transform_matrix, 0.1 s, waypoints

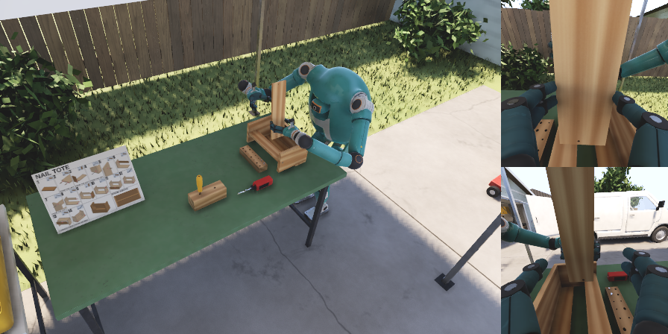R 506 -86 300, 2 100 -1, 100 -2 0, 112, tips 0 -65 145, 12 64 147, -12 64 147. L 492 43 255, -1 -99 -11, -100 2 0, 78, tips 0 49 145, 12 -46 146, -12 -46 146. Base. Camera 1506 1246 1359, -42 -60 -68, -84 53 5
right matrix: -0.001 1.000 0.016 0.506 0.013 -0.016 1.000 -0.086 1.000 0.002 -0.013 0.300; gripper: 0.112; thumb: 0.000 -0.065 0.145; index: 0.012 0.064 0.147; middle: -0.012 0.064 0.147
left matrix: -0.007 -1.000 -0.015 0.492 -0.111 0.016 -0.994 0.043 0.994 -0.005 -0.111 0.255; gripper: 0.078; thumb: 0.000 0.049 0.145; index: 0.012 -0.046 0.146; middle: -0.012 -0.046 0.146
base: 0.000 0.000 0.000

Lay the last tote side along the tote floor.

right matrix: 0.008 1.000 0.013 0.505 0.013 -0.014 1.000 -0.087 1.000 -0.007 -0.013 0.300; gripper: 0.111; index: 0.012 0.064 0.146; middle: -0.012 0.064 0.146
left matrix: -0.002 -1.000 -0.005 0.502 0.002 0.005 -1.000 0.008 1.000 -0.002 0.002 0.247; gripper: 0.063; thumb: 0.000 0.002 0.132; index: 0.012 -0.007 0.137; middle: -0.012 -0.007 0.139
